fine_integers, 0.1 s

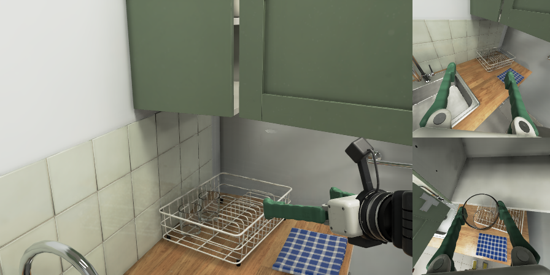R 649 -125 597, 73 21 -66, 27 -96 0, 78. L 447 375 436, 72 -62 -30, -66 -75 -5, 124. Camera 329 1015 742, 41 -87 -28, -91 -42 -2
64899,-12526,59715,-27324,-3716,-12448,7827,44713,37539,43552,21009,-8435,15735,12400

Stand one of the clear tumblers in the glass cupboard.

67001,-11922,59551,-27329,-3710,-12442,6200,44720,37530,43545,21008,-8437,15734,12400
